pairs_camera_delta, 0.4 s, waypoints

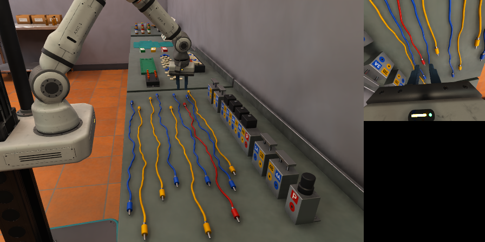R 1 -161 1245, 1 74 67, -100 -5 8, 24. Base. Camera 1377, 1 -90 -44

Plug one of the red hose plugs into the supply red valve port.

position x=+16 y=+44 z=+93 rotation rx=+3.8 ry=-13.2 rz=-6.2
